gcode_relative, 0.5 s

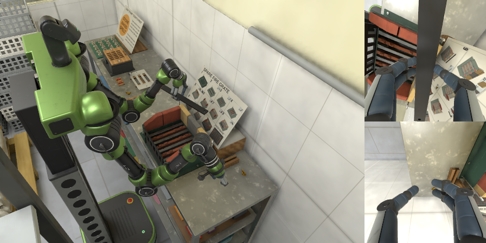R 483 -428 234, 29 2 -96, -10 100 0, 26, tips 0 -22 145, 12 21 146, -12 21 147. L 582 134 264, -1 -1 -100, 95 32 -2, 30, tips 0 24 144, 12 -23 146, -12 -23 146. Base. Camera 24 -911 1247, 34 62 -71, 88 -48 1

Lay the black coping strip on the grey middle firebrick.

T1 G91 G1 X0.0 Y0.0 Z0.0 A0.0 B0.0 C0.0 S25.8
T2 G91 G1 X24.1 Y-98.6 Z-39.5 A0.2 B1.8 C-13.9 S15.4
